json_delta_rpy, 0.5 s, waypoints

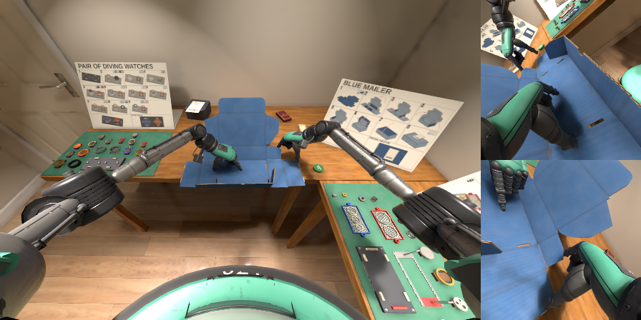R 588 -211 922, 0 1 -100, 76 65 1, 69, tips 15 -12 123, 15 102 125, 6 43 74, -10 41 66, -22 39 59. L 518 56 893, 0 1 -100, -3 100 1, 70, tips 16 11 122, 16 -105 124, 6 -43 74, -10 -40 66, -21 -39 60. Base. Head 0 48. Camera 83 1 1449, 66 0 -75, 0 -100 0

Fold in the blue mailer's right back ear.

{"right": {"position": {"x": -67.9, "y": 47.5, "z": 10.2}, "rotation": {"roll": -0.2, "pitch": -0.2, "yaw": -0.1}, "grip": 0.74, "thumb": {"thumb_x": 0.0, "thumb_y": -0.3, "thumb_z": 0.6}, "index": {"index_x": -0.3, "index_y": 5.2, "index_z": -1.9}, "middle": {"middle_x": 0.0, "middle_y": -0.2, "middle_z": 0.0}, "ring": {"ring_x": -0.1, "ring_y": 0.3, "ring_z": 0.0}, "little": {"little_x": 0.2, "little_y": 0.1, "little_z": 0.0}}, "left": {"position": {"x": -4.2, "y": 3.3, "z": -15.3}, "rotation": {"roll": 2.0, "pitch": 0.7, "yaw": -0.6}, "grip": 0.57, "thumb": {"thumb_x": -1.4, "thumb_y": -3.6, "thumb_z": 1.1}, "index": {"index_x": 3.6, "index_y": 13.4, "index_z": 3.3}, "middle": {"middle_x": 0.2, "middle_y": 0.4, "middle_z": -0.3}, "ring": {"ring_x": -0.1, "ring_y": -0.1, "ring_z": 0.0}, "little": {"little_x": 0.5, "little_y": -0.4, "little_z": 0.5}}}
